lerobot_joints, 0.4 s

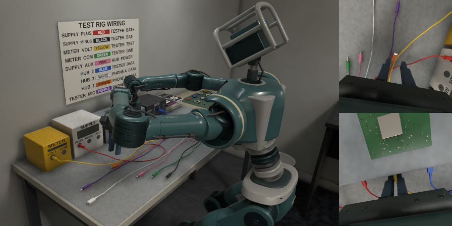R joints 93 -19 -89 45 -97 88 -116, 518 152 60, 16 0 -99, -1 -100 0, 9. L joints 121 72 -118 118 -88 93 -48, 384 358 74, 1 17 -99, 100 -4 0, 27. Torso joints 267. Base. Camera -303 997 611, 53 -76 -38, -81 -58 4
{"right_j1.pos": 92.7, "right_j2.pos": -19.0, "right_j3.pos": -89.1, "right_j4.pos": 45.0, "right_j5.pos": -96.5, "right_j6.pos": 87.7, "right_j7.pos": -115.6, "right_grip.pos": 8, "left_j1.pos": 120.9, "left_j2.pos": 71.6, "left_j3.pos": -118.0, "left_j4.pos": 118.3, "left_j5.pos": -88.5, "left_j6.pos": 93.4, "left_j7.pos": -48.3, "left_grip.pos": 24, "t1.pos": 267.2, "forward.pos": 0.0, "left.pos": 0.0, "turn_left.pos": 0.0}

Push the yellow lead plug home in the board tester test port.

{"right_j1.pos": 92.8, "right_j2.pos": -14.3, "right_j3.pos": -89.3, "right_j4.pos": 51.3, "right_j5.pos": -96.9, "right_j6.pos": 87.3, "right_j7.pos": -113.9, "right_grip.pos": 0, "left_j1.pos": 120.0, "left_j2.pos": 68.9, "left_j3.pos": -117.2, "left_j4.pos": 119.2, "left_j5.pos": -87.4, "left_j6.pos": 92.8, "left_j7.pos": -45.0, "left_grip.pos": 24, "t1.pos": 267.2, "forward.pos": -0.2, "left.pos": 19.0, "turn_left.pos": 0.0}
